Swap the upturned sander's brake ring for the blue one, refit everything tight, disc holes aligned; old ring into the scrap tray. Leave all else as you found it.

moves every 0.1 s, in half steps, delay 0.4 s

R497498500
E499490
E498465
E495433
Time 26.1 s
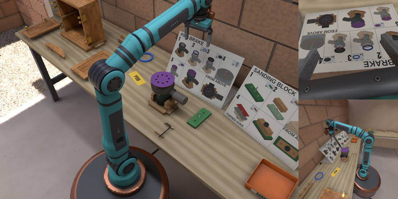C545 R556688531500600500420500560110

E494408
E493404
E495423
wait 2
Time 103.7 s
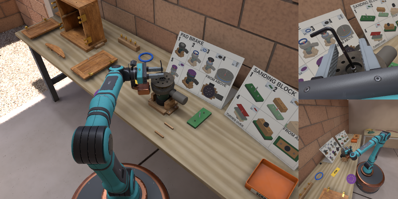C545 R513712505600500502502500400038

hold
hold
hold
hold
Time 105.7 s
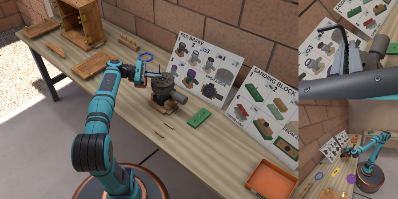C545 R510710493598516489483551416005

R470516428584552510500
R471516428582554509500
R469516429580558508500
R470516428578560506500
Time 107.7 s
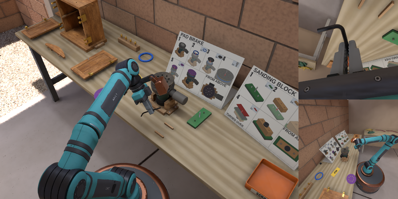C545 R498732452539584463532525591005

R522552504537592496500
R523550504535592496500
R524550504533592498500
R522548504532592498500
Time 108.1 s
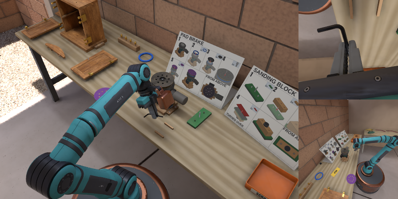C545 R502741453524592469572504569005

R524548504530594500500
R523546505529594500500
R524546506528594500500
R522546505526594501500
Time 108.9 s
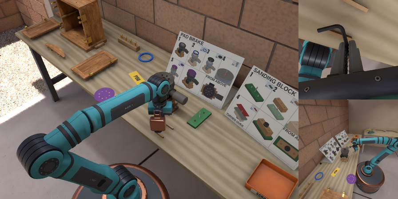C545 R509756455504599489597493475005

R508558501508528501500
R503552500504514502500
R500536500
R500518500500502500500
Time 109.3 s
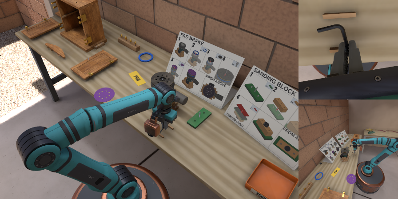C545 R512763456500600500577500436005

hold
hold
hold
hold
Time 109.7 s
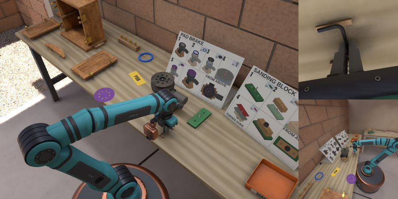C545 R513771456500600502571502429005

R499498499500500500513
hold
hold
hold
R500486500500498500500
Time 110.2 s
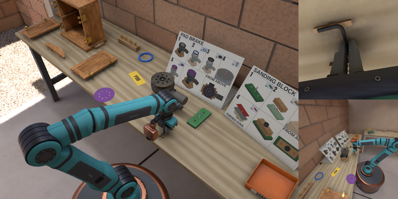C545 R513771456500600502571502430005

R499460499
R496434501497486497500
R489416508493468496500
R483406517487448493500
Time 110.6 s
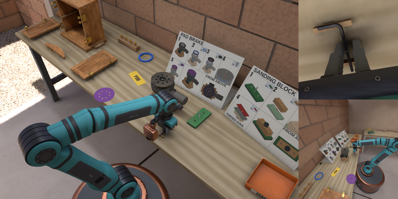C545 R513771456500600502571502430018

R477398526484430491500
R473390531482418489500
R472382534478412488500
R471378536476410487497
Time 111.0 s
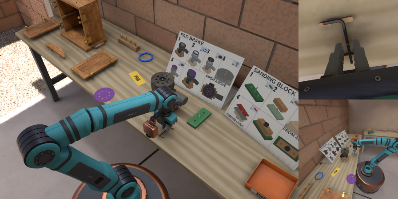C545 R512762456501600500577499436018

R470374537475410487500
R474378542475410487500
R480388552473412486500
R492408568473412486500
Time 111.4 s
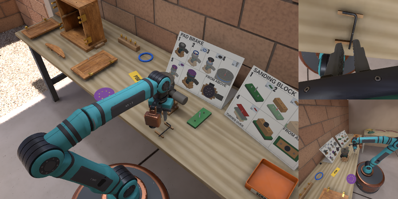C545 R508745461509599492596489474018

R507434587470412486500
R518456602469412486497
R525470613467412485500
R529474615465414485500
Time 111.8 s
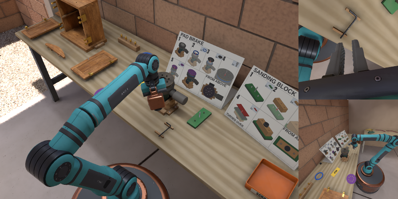C545 R504727468522596485595482524015

R530474615463416485500
R528476608465422486500
R524478597468430487500
R518492575475446489500
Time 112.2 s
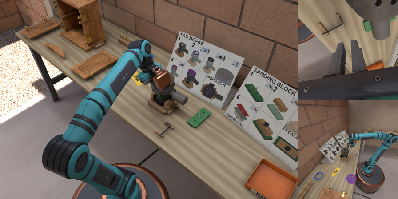C545 R507719483537591483572484567012

R512514550483464492500
R506526528492480495500
hold
R501512502
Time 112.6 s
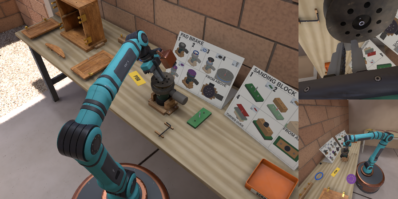C545 R512716500550585484538496593012

hold
R499500498
hold
hold
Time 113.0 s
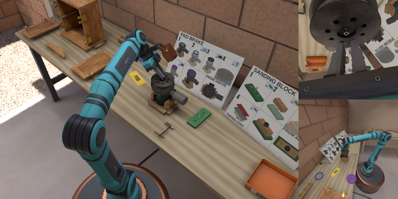C545 R513719505555582485526500597012

R499504498
R499512498
R499520498
R499522498
R499520498
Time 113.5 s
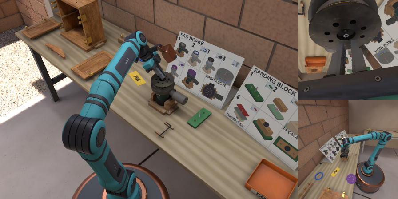C545 R513720505555582486526500597012

hold
R499506498
hold
R499500498500498500488
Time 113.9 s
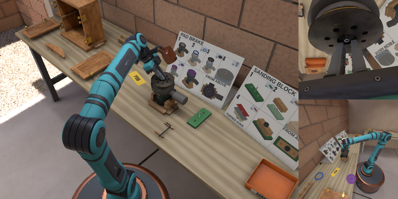C545 R513723505555582485526500597012

hold
hold
hold
hold
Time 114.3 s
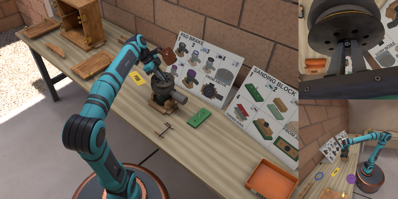C545 R513724505555582486526500597009

hold
R499496498
R499494498
hold
R498492499
hold
R498494499
hold
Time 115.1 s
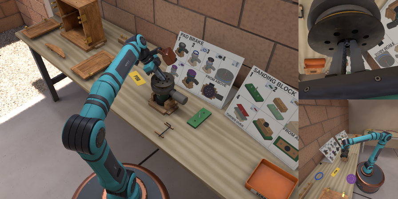C545 R513724505555582486525500597009

R499496498
hold
hold
R500470500
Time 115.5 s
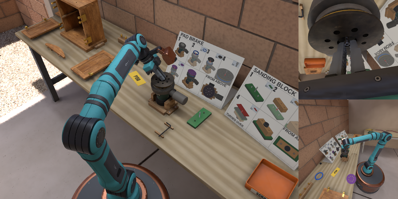C545 R513723505555582486525500597009

R501444510
R501430545
R504438586
R506458620
R507480639
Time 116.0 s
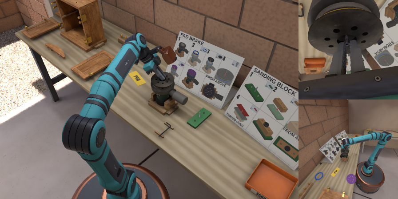C545 R513720505555582486525500597009

R505518633
R506556618
R504598588
R504624561
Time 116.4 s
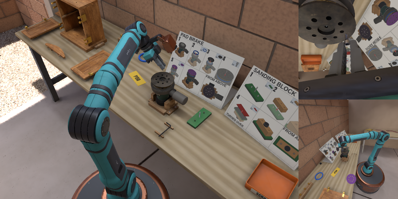C545 R514712521555583486525500597009

R502640539
R501646529
R501648527
R500646525
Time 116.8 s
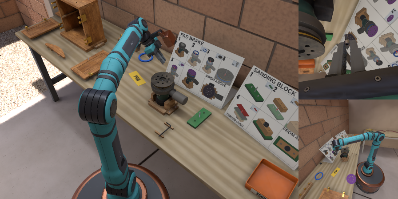C545 R515724537555582485525500597009

R500636523
R501620518
R499596513
R500572506
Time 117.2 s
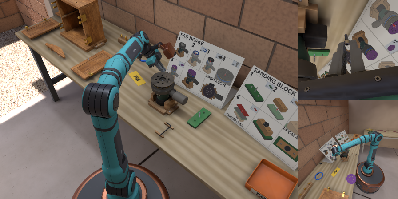C545 R515747542555582486525500597009

R500544500
R499522498
hold
hold
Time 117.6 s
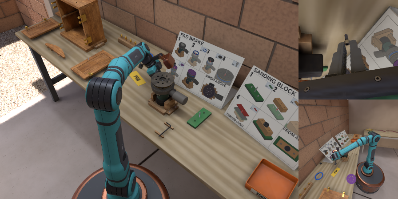C545 R515764544555582486525500597009

hold
hold
R501500498
R501502498500502500500
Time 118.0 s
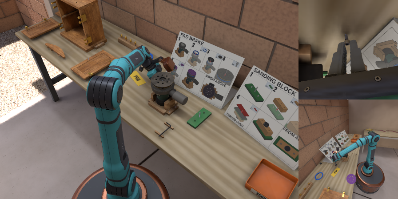C545 R515767545555582486525500597009

R501506498
R501506498
hold
R499498498
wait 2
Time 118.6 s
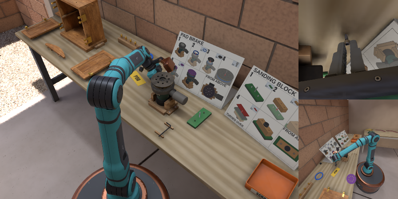C545 R515767545555582485526500597009

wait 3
R499498498500500500510
R499498498500500500508
hold
hold
R501484498
R501458498501498502500
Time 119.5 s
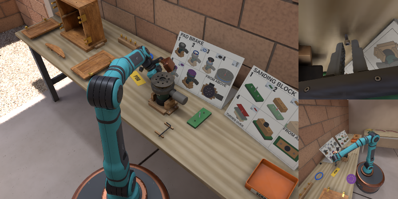C545 R515768545555582485526500597017

R499422498495492505500
R499388496487482514500
R497366497476472521500
R497354495471464527500
R495350495471458532510
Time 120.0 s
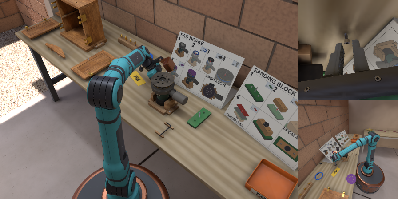C545 R515765545555582485526500597017

R494348497472454534500
R493354490475448538514
R498366478476442540500
R501394454481434543510
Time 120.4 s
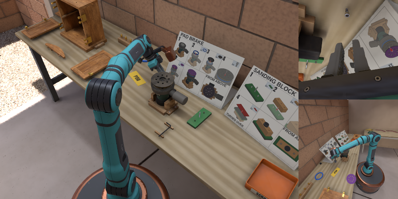C545 R515745544548586483511513599017

R509432420483426544500
R515466392488418544510
R519488374493414545500
R522496368499412543506
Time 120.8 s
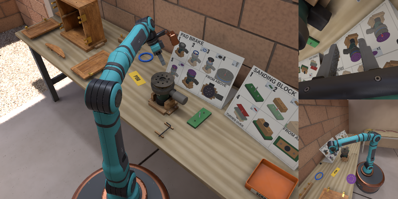C545 R514723543535592482479526594044

R521500368506412539500
R520498374509414534500
R518498388513422526500
R513506412512438519500
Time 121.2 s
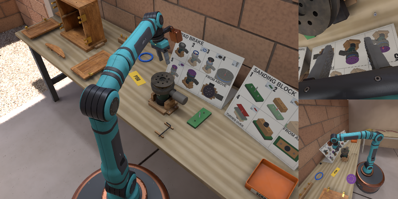C545 R516717527518597487436522574062

R509522440510458511500
R504532466505478507500
R502526485
hold
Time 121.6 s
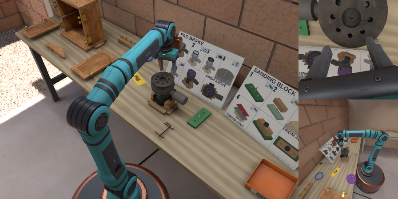C545 R519717509504600497408505539062

hold
R498500499
hold
hold
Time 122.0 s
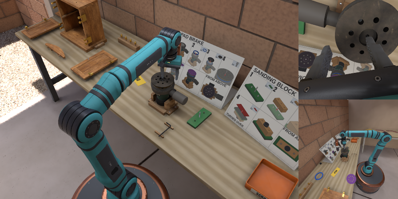C545 R520722503500600500403500526062

hold
R498510499
R498522499
R498524499
R499516498
R499508498
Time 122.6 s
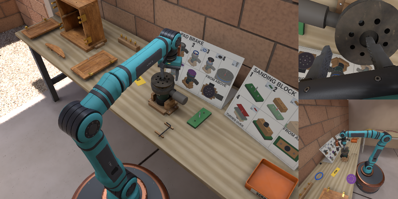C545 R520722503500600500403500526062

hold
hold
R498498499500498500460
R498498499500498500460
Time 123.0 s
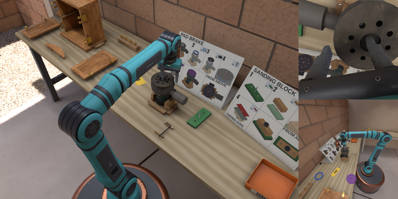C545 R520726503500600500403500526062

R499498498500498500460
R499498498500500500490
R499498498500500500490
R499498498500500500490
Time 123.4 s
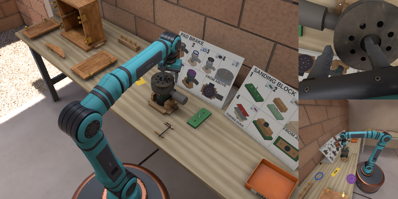C545 R520726503500600500403500526045

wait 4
R498486499
R498474499
R494464502
R485462504
R458472515
R430482526
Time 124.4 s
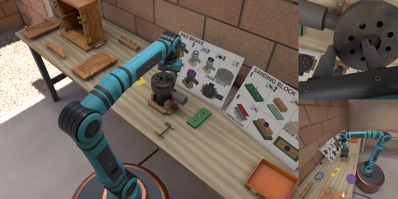C545 R520725503500600500403500525045

R401494540
R380502548
R369512553
R369524551
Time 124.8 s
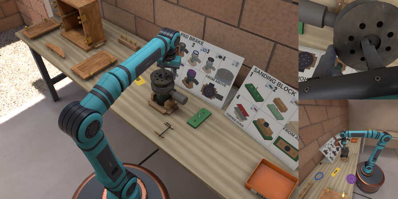C545 R517721504500600500403500525045

R378548546
R390574539
R411600530
R426618524
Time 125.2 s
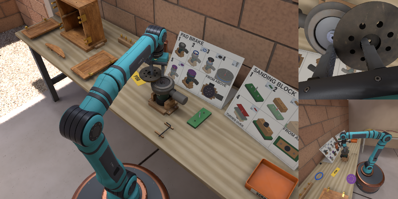C545 R500721512501600499403501525045

R437628521
R442632517
R446632516
R452628513
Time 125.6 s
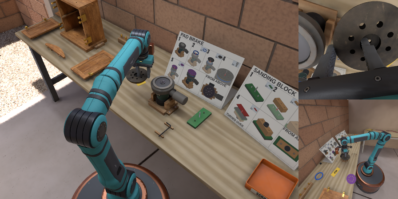C545 R483733518500600499403501525045

R463614510
R476594504
R488564501
R496536499
